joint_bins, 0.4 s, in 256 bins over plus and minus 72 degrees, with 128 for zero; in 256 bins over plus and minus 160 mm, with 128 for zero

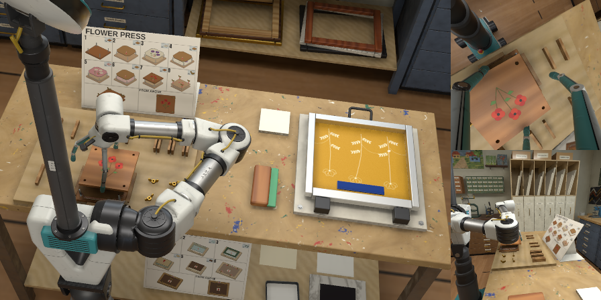R joints 88 29 -76 135 90 -87 76, 397 70 100, 0 26 -97, 87 47 13, 163, tips 0 -98 199, 59 34 206, -83 50 199. Torso joints 306. Base. Camera -742 -410 1695, 62 3 -78, 12 -99 6

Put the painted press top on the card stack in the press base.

127 125 126 130 125 129 131 215 128 128 128 128 128 128 128 128 128 128 128 128 128
